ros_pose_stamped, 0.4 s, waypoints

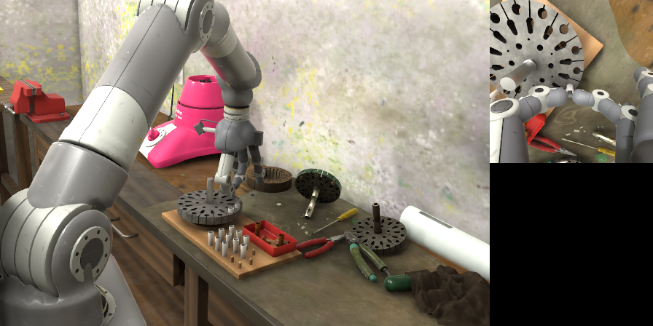R 521 461 74, 0 0 -100, 74 67 0, 5, tips 0 -17 158, 30 97 176, 0 11 160, -30 96 176. Camera -4 -672 611, 41 84 -35, 91 -42 5
pose: {position: {x: 0.5206, y: 0.4613, z: 0.0736}, orientation: {x: -0.405, y: -0.914, z: 0.001, w: 0.000}}
gripper: {position: 0.0052}
thumb: {thumb_x: 0.0000, thumb_y: -0.0171, thumb_z: 0.1580}
index: {index_x: 0.0303, index_y: 0.0971, index_z: 0.1757}
middle: {middle_x: 0.0000, middle_y: 0.0115, middle_z: 0.1599}
ring: {ring_x: -0.0303, ring_y: 0.0962, ring_z: 0.1761}

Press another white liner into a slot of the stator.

pose: {position: {x: 0.5206, y: 0.4613, z: 0.0636}, orientation: {x: -0.405, y: -0.914, z: 0.001, w: 0.000}}
gripper: {position: 0.0000}
thumb: {thumb_x: 0.0000, thumb_y: -0.0125, thumb_z: 0.1551}
index: {index_x: 0.0303, index_y: 0.0969, index_z: 0.1758}
middle: {middle_x: 0.0000, middle_y: 0.0036, middle_z: 0.1559}
ring: {ring_x: -0.0303, ring_y: 0.0963, ring_z: 0.1760}
